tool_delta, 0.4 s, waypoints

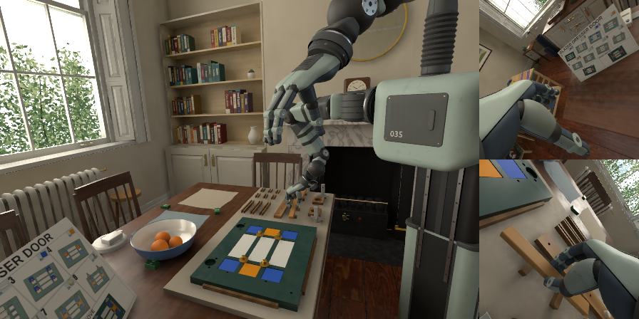R 219 477 1064, 1 100 0, -94 1 35, 15, tips 12 26 105, 19 53 106, 5 54 105, -8 34 52. L 85 54 393, 0 100 0, 90 0 44, 81, tips 13 10 103, 18 -89 104, 3 -89 105, -11 -90 102. Base. Camera 539, -1 23 97, 100 6 0

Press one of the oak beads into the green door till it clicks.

R589541483500500467486t502520493i498489497m500491496r500500497 L500499501500500500500 B500500500
